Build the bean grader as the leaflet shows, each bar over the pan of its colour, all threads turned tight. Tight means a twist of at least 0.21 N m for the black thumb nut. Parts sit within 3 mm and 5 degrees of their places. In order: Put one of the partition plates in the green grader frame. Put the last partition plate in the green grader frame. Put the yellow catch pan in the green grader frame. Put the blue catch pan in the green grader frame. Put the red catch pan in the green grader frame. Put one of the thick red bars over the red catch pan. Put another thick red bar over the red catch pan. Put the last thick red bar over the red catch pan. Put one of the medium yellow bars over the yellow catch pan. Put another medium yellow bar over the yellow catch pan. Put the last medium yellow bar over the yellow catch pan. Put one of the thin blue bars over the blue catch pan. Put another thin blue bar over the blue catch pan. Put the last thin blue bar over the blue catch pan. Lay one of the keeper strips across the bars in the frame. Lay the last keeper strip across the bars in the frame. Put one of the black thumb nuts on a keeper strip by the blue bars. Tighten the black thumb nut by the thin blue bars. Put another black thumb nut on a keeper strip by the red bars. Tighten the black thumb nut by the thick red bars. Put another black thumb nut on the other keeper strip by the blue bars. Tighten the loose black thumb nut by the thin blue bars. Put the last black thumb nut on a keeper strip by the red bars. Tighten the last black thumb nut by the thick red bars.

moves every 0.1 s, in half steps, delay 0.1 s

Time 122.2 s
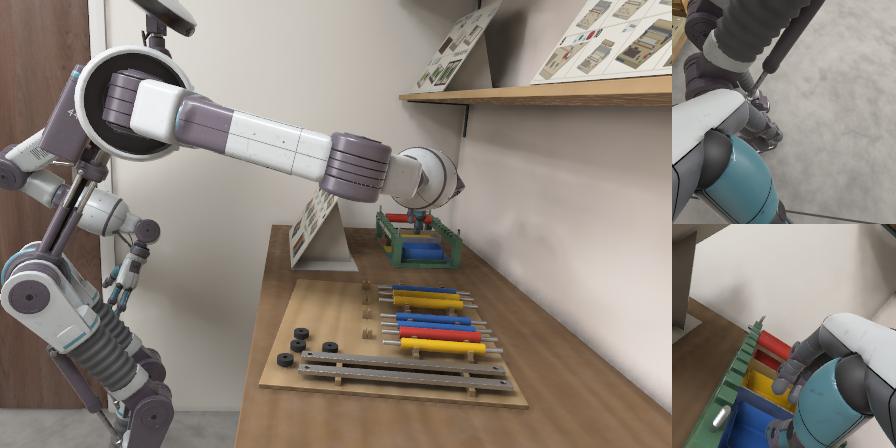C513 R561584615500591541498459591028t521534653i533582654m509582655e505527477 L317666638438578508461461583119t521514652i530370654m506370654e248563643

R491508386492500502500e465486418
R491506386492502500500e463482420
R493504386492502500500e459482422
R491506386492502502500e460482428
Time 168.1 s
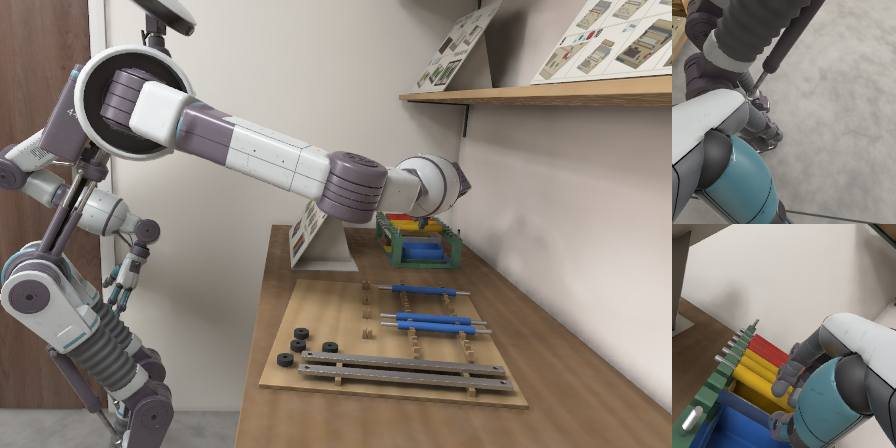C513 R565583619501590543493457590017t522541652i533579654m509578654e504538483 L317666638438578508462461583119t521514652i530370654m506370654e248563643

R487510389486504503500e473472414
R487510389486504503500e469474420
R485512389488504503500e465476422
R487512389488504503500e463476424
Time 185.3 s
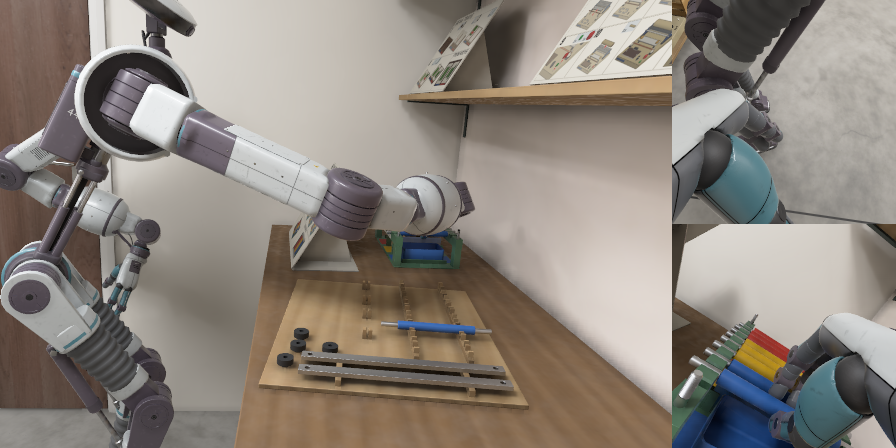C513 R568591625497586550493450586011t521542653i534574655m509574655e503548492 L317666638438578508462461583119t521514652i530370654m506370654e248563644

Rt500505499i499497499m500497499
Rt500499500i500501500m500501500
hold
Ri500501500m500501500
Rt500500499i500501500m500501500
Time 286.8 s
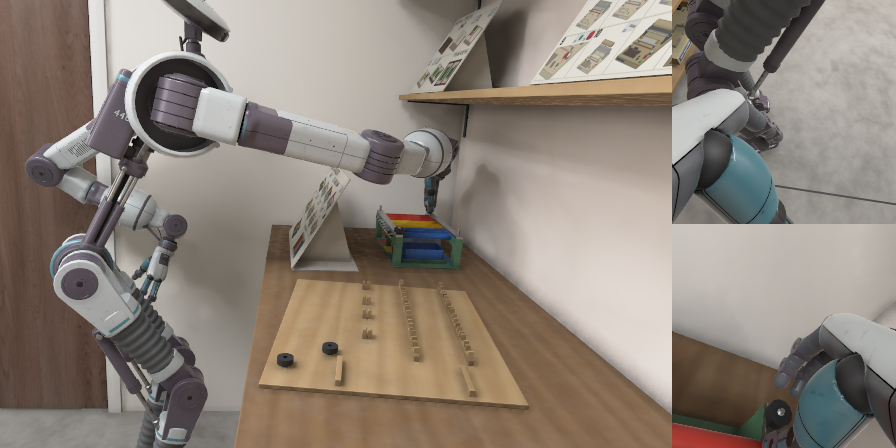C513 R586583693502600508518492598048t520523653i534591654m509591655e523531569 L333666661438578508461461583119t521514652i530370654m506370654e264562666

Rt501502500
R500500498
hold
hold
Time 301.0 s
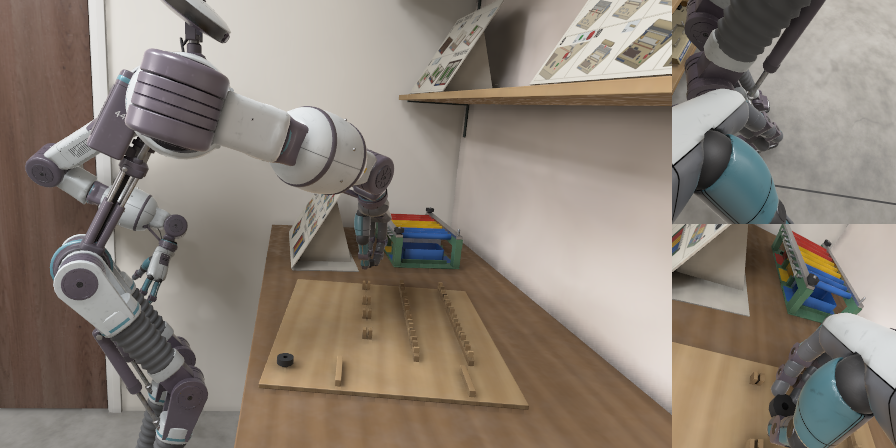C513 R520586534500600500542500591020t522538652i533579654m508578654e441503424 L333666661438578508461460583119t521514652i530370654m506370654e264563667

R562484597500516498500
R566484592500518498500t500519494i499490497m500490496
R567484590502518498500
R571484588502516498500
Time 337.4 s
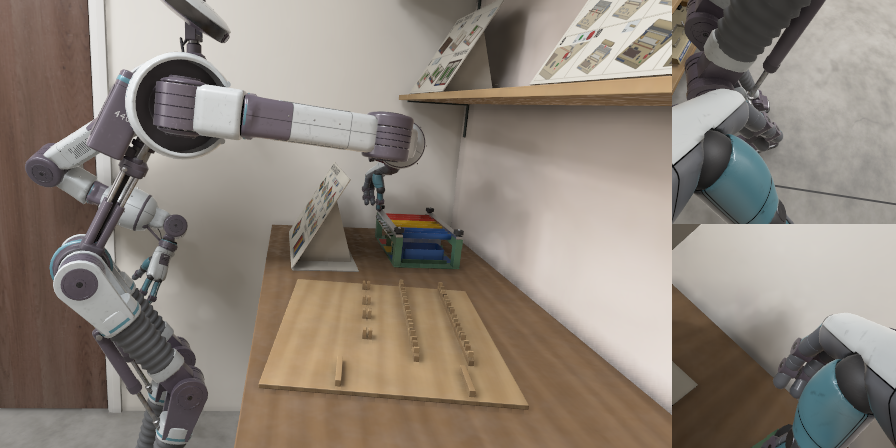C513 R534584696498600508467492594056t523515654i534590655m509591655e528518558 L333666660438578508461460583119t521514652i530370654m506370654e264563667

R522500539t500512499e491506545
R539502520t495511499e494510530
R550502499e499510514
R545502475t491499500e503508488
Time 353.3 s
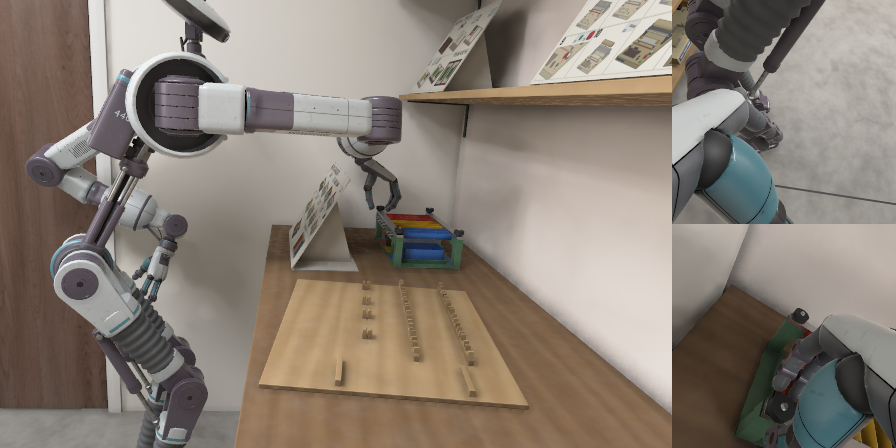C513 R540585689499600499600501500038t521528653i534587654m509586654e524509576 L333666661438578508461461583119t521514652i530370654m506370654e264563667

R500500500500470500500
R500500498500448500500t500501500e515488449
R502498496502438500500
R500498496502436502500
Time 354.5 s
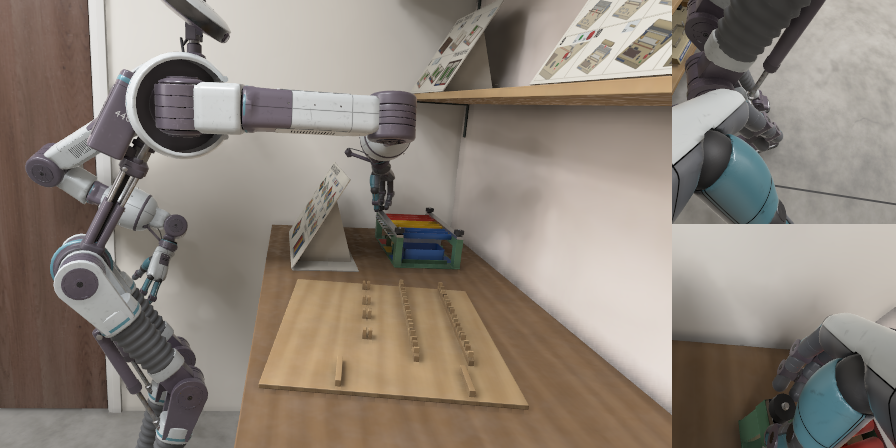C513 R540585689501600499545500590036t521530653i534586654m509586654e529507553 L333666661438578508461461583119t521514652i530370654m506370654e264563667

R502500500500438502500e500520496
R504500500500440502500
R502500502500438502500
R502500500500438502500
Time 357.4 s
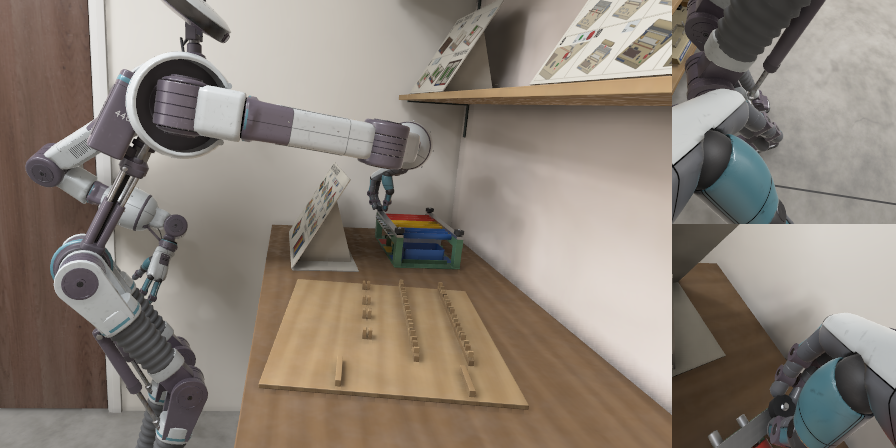C513 R541585689500600500452500588019t520538653i534577654m509579654e527521561 L333666661438578508461461583119t521514652i530370654m506370654e264562667

R500500500502568500500t504517495i498494498
R500500500502566500500t506516496
R500500500502562500500t508514497m500491497e506444472
R500500500502562500500i498496499e503452482
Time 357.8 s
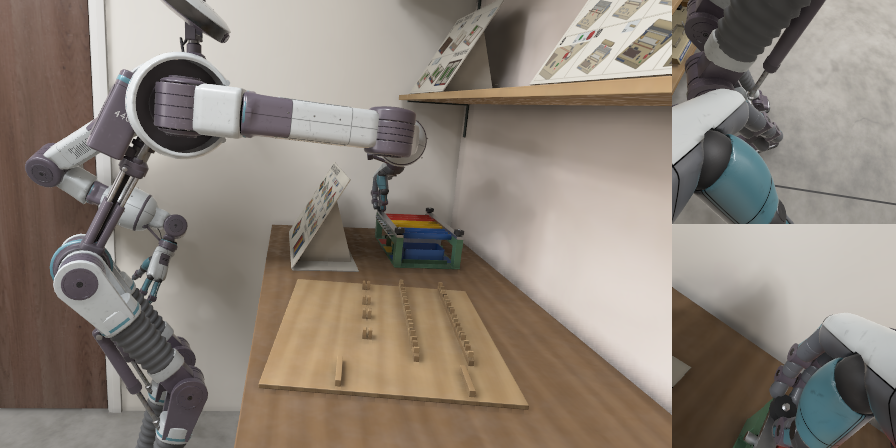C513 R540585689500600500491500600018t516539652i534576654m509578654e529515554 L333666661438578508461461583119t521514652i530370654m506370654e264563667

R502500500500562498500t510513497m500491497e501492486
R500502500500564500500t511513497m499492497e500528492
R496502500500566500500t511511497i499495498m499493497
R494500502500550498500
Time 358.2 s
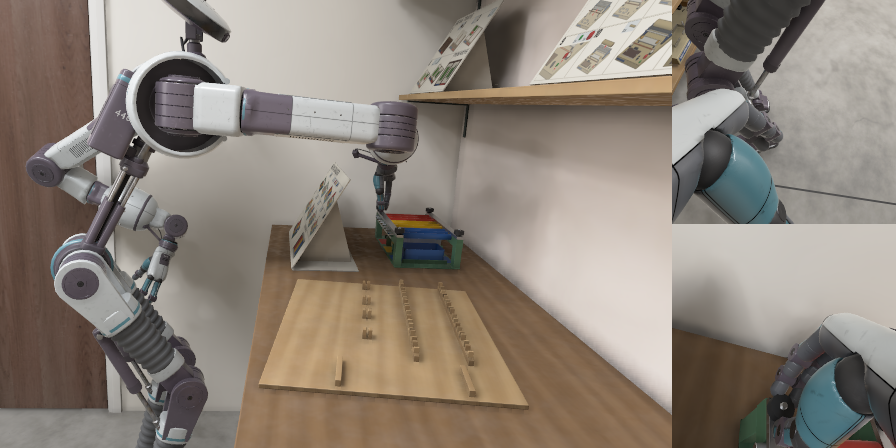C513 R541585689499600500535500594018t515539652i534579655m509576654e529512551 L333666661437578508461460583119t521514652i530370654m506370654e264563667

R496500502500524496500t512510498m500496498
Rt506512497i499494498m500494497
Rt506515496i498493498m500493497
Rt505514496
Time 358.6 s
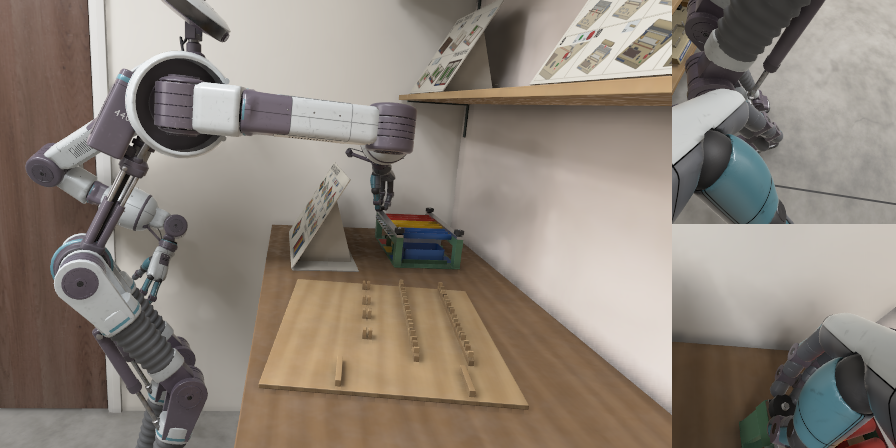C513 R540585689500600500549500587019t521538653i534577654m509577654e529513552 L333666661438578508461461583119t521514652i530370654m506370654e264562667

Rt502506499i499497499m500497499
Rt500499500i501500500m500500501
Ri500501500m500501500
Rt501499500i500501500m500501500
Rt501499500i499501500m500501500
Rt501498500i500502500m500502500
Rt500494500i500506500m500507500
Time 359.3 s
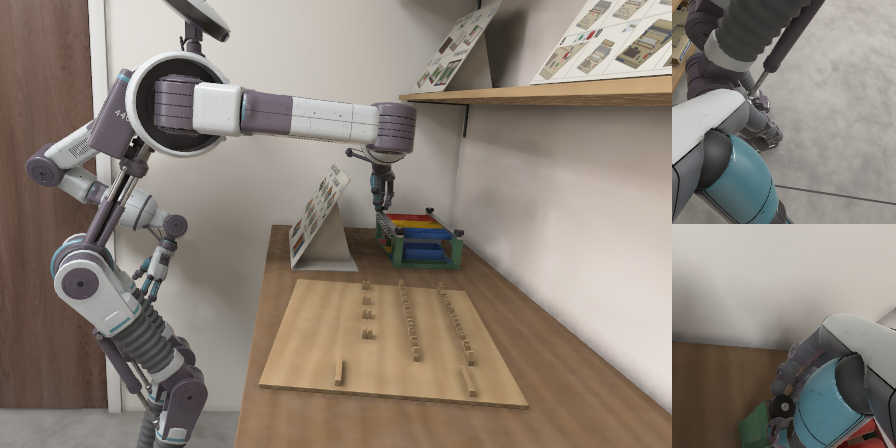C513 R540585689500600500549500587023t521536653i534579654m508579654e529513552 L333666661438578508461460583119t521514652i530370654m506370654e264562667

Rt500494500i500508500m500508500
Ri500505500
Rm500502500
hold
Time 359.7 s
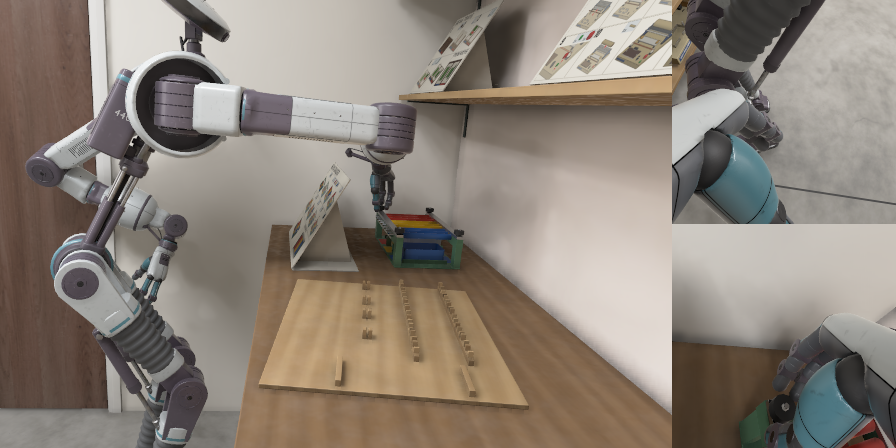C513 R540585689500600500549500587036t521530653i534586654m509587654e529513552 L333666661438578508461461583119t521514652i530370654m506370654e264562667

hold
R500500500500500502500t500502500i500499500m501498500
R502498500t500506500i500495500m501495500
Rt500509500i500492500m500491500
Rt500503500i500494500m500495500
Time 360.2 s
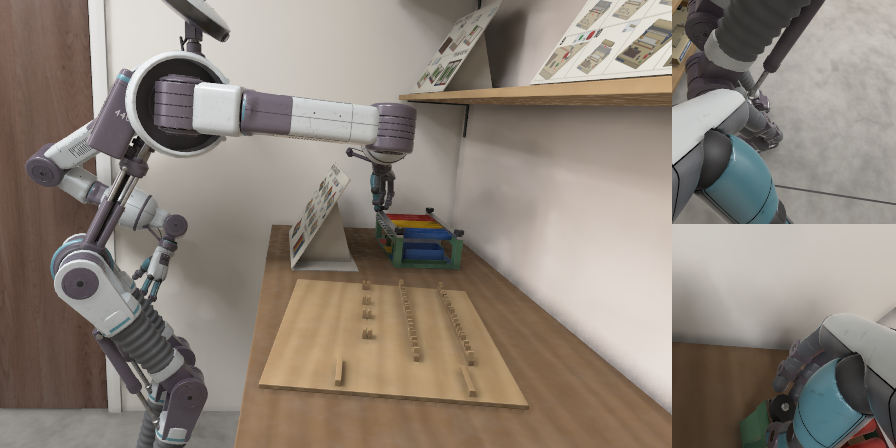C513 R540585689499600500549500587030t521533653i534584654m509584654e529513552 L333666661438578508461461583119t521514652i530370654m506370654e264562667

Rt500502500i499496500m500495500
Rt500499500i499500500m500499500
Rt501509498i499496499m500495498
Rt502517495i499492497m499492496
Rt502519494i499491497m499491496
Rt502518495i499491498m499491497
hold
Rt502520494i498490497m500491497
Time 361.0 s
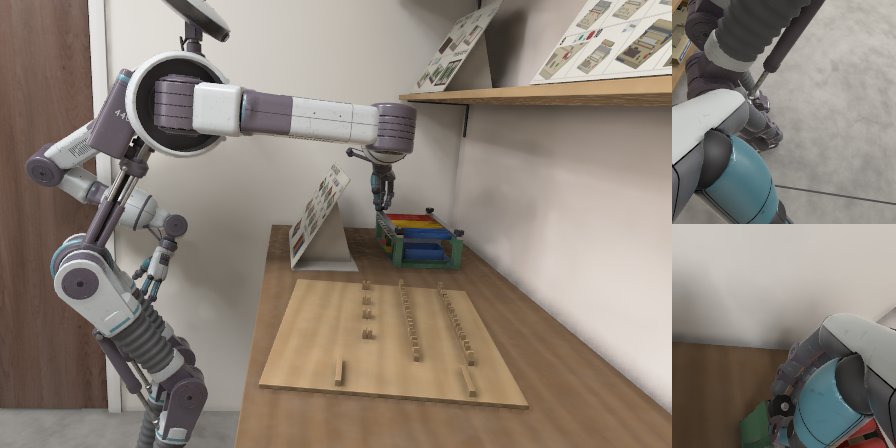C513 R540585689499600500549500587019t521538652i534578654m508577654e529513552 L333666661438578508461461583119t521514652i530370654m506370654e264562667

Ri498490497
R500500502500506500500t502519494
R500500502500528500500t502518495i499491498
R500500500500552500500
R500500502500566498500t503517495i498492497m499492497
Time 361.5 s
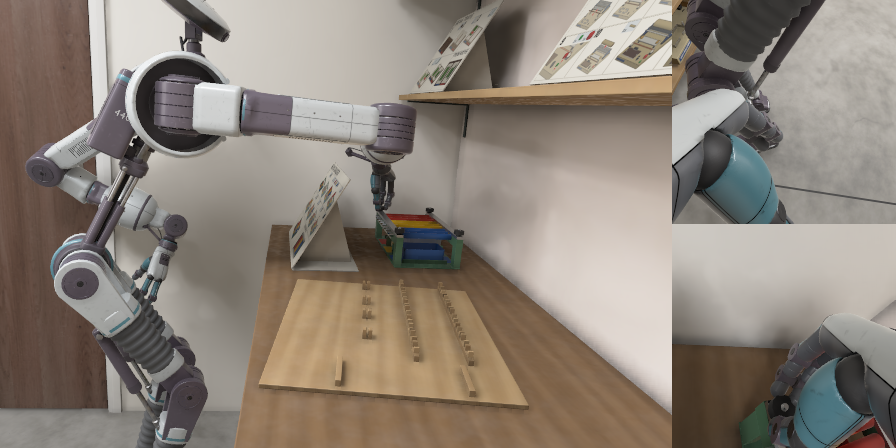C513 R540585689499600500556500583019t520538652i534578654m509577654e529513553 L333666661438578508461460583119t521514652i530370654m506370654e264562667

R500500502500564498500t505516496e495500544
R500500500498542498500t508515496i498494498m500493497
Ri499495498m500493497
Rt511514497i499495499
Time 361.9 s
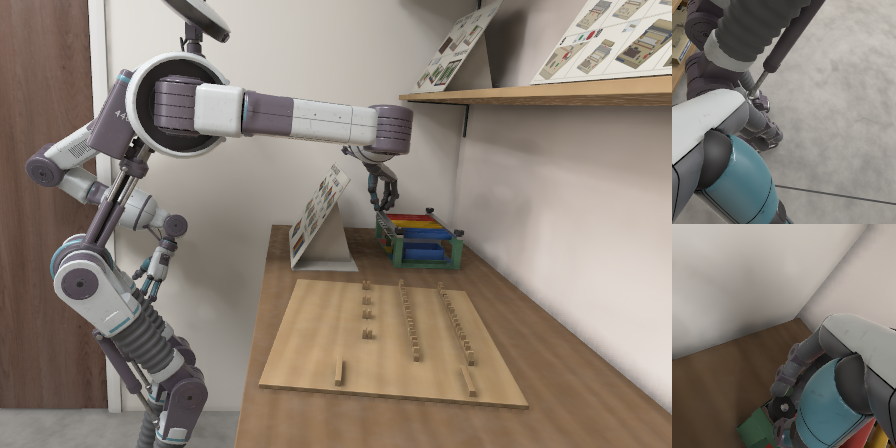C513 R540585689499600500584500554019t515538652i534577654m509578654e528514560 L333666661438578508461461583119t521514652i530370654m506370654e264563667

hold
R498500502500506500500
R498500504500528500500
R498500504500552500500t511514497i498493498
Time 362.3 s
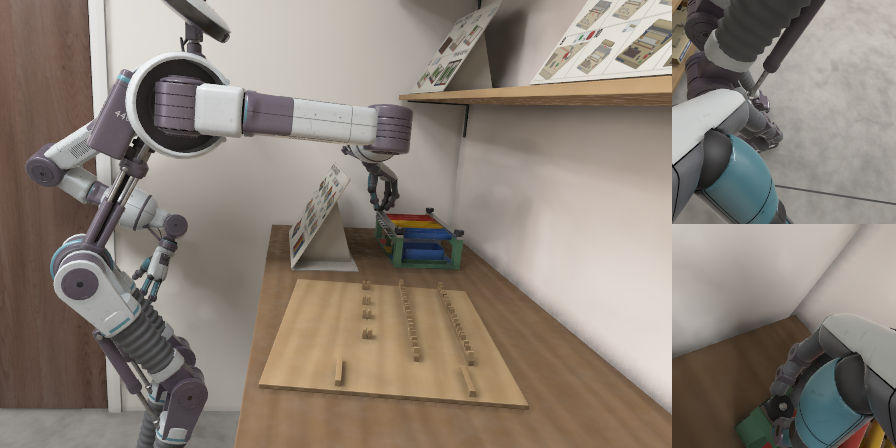C513 R540585689500600500585500553019t517538652i534578654m509577654e528514560 L333666661438578508461460583119t521514652i530370654m506370654e264563667

R498500506500566500500m500496499e486504563
R498500506498564500500t512514497
R498500502498542498500t507513496i498494498
R500500500498518498500i499495498
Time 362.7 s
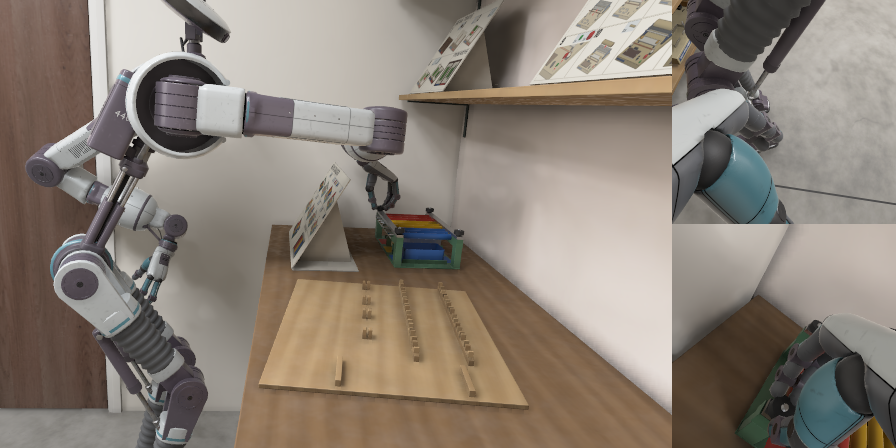C513 R540585689499600500599501511019t520538653i534577654m509578654e525516572 L333666661438578508461461583119t521514652i530370654m506370654e264563667

Rt507512497
Rt508513496
Rt506511497i499496499m499495498
Rt502504499i499498499m500498499
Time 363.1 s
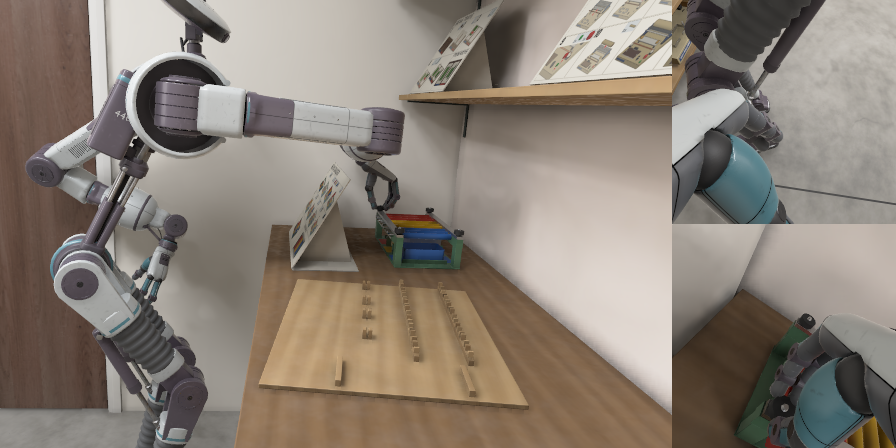C513 R540585689499600500600501508020t521537653i534577654m509578654e525516573 L333666661438578508461461583119t521514652i530370654m506370654e264563667

R500500500t499500500i499500500m500501500
Rt500499500i500501500
Rm500501500
Rt501499500i500501500m500501500
Rt501497500i500503500m500503500
Rt501494500i500507500m500507500
hold
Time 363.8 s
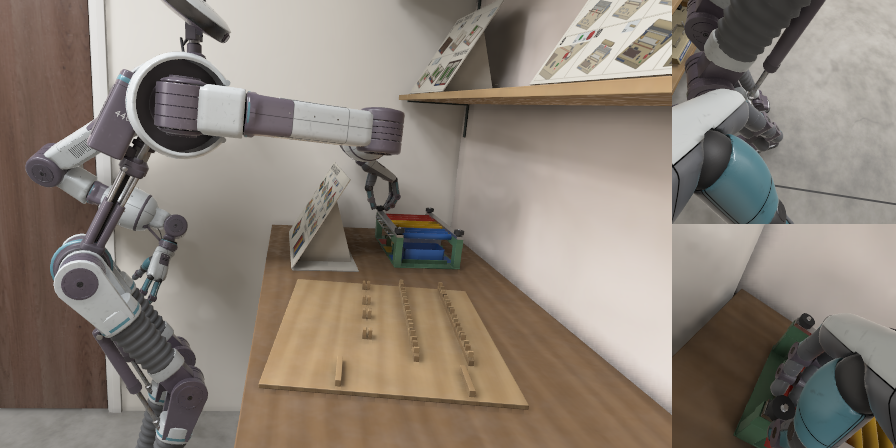C513 R540585689499600500600501508025t520534653i534580654m509580654e525516573 L333666661438578508461461583119t521514652i530370654m506370654e264563667

Rt501497500
hold
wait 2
R500484500
R500466500
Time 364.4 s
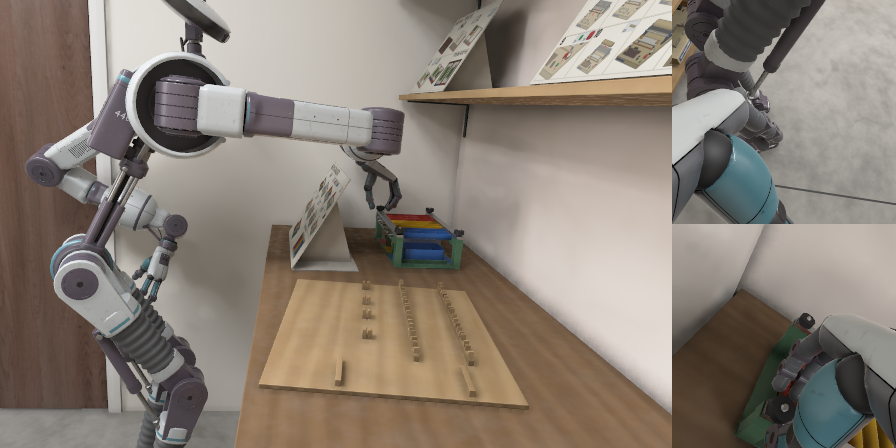C513 R540585689499600500600501508036t521530653i534586654m509586654e525515573 L333666661438578508461461583119t521514652i530370654m506370654e264563667

R500454500e502472498
R500456500e502472498
R500454500e502474498
R500456500e502476496
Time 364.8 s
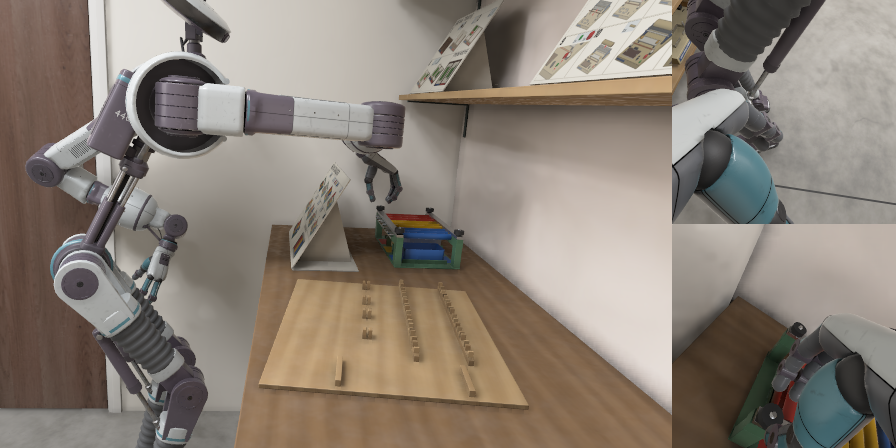C513 R540577689500600500600500508036t521530653i534586654m509586654e525511573 L333666661438578508461460583119t521514652i530370654m506370654e264563667

R502442500e500468500
R500430500e500462498
R500422500e500460498
R500426500e498462502
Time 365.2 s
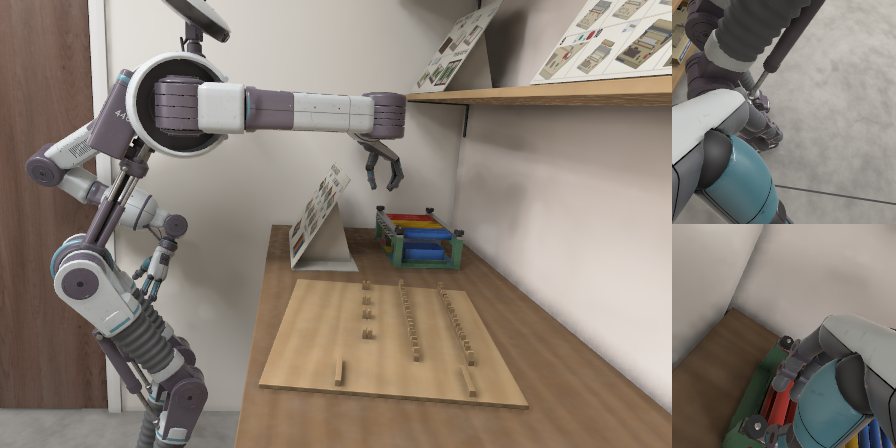C513 R540565689500600500600500508036t521530653i534586654m509586654e525505572 L333666661438578508461460583119t521514652i530370654m506370654e264562667

R500452500
hold
hold
hold
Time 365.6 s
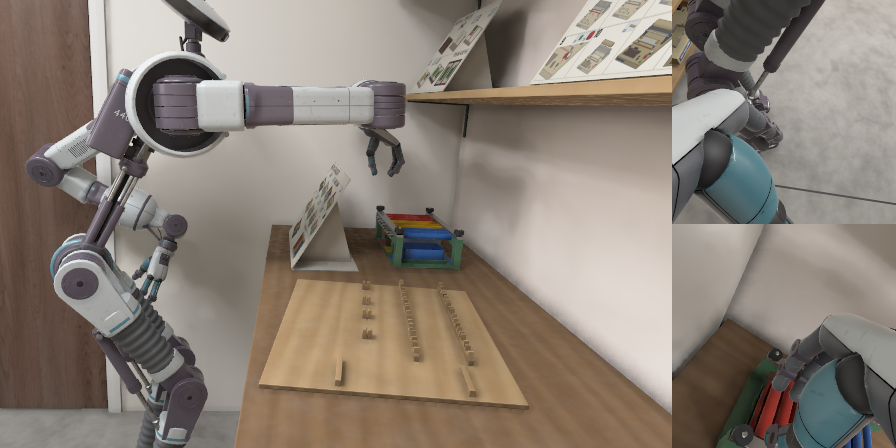C513 R540555689500600500600501508036t521530653i534586654m509586654e525500572 L333666661438578508461461583119t521514652i530370654m506370654e264562667

hold
hold
hold
hold
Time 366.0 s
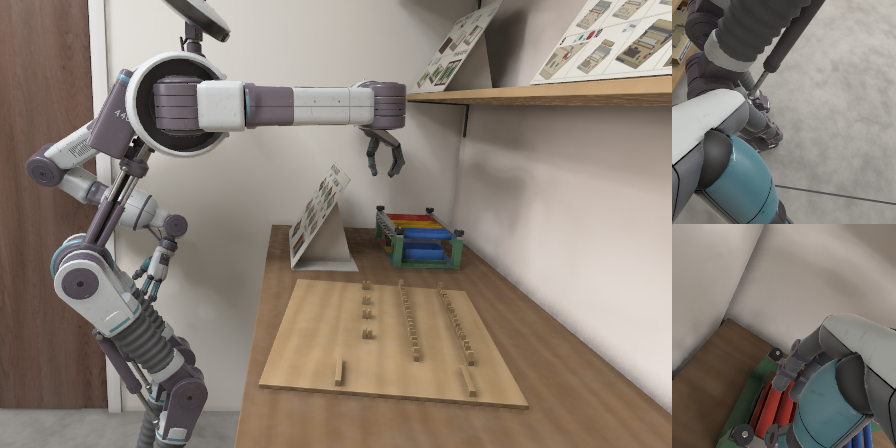C513 R540555689499600500600501508036t521530653i534586654m509586654e525500572 L333666661438578508461461583119t521514652i530370654m506370654e264562667

hold
hold
hold
hold
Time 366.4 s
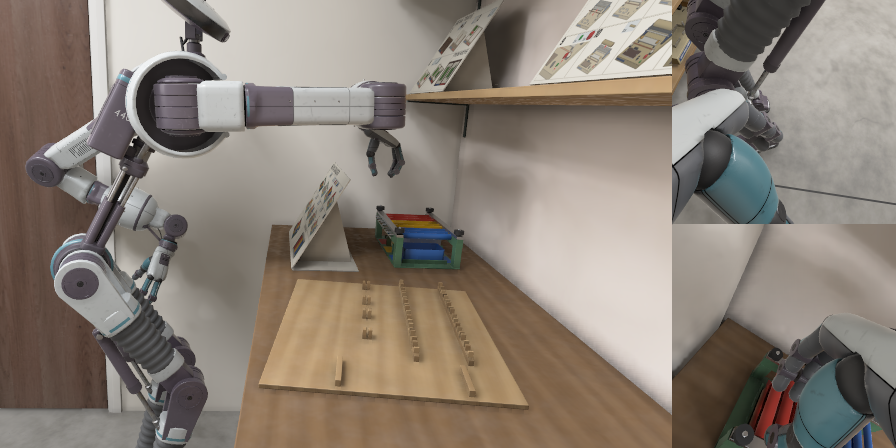C513 R540555689499600500600501508036t521530653i534586654m509586654e525500572 L333666661438578508461461583119t521514652i530370654m506370654e264562667

done
